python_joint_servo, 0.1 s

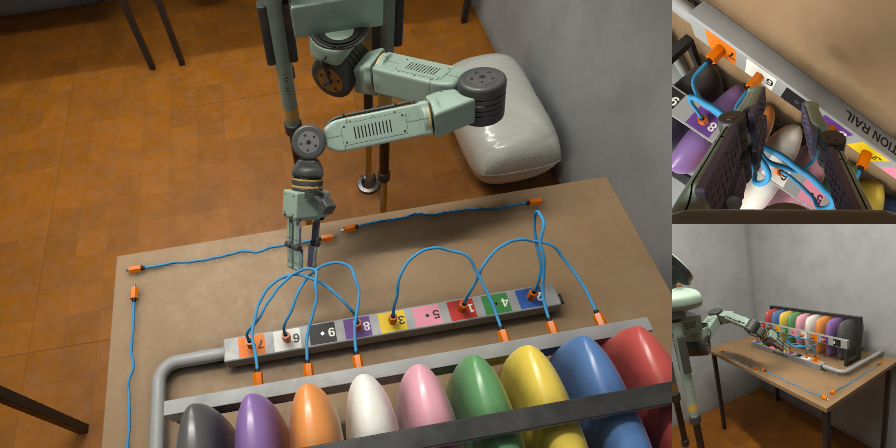R joints -52 102 81 142 -58 -75 53, 675 -158 127, 70 -21 -68, -26 82 -51, 30. Torso joints 593. Base. Camera 1200 -120 1078, -53 4 -85, 16 99 -5
arm.servo_j([-0.899, 1.783, 1.420, 2.470, -1.008, -1.316, 0.929])
arm.gripper.move(0.030)
torso.move(0.593)
base.move(0.000, 0.000, 0.000)

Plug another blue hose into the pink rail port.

arm.servo_j([-0.973, 1.754, 1.306, 2.453, -1.325, -1.364, 0.839])
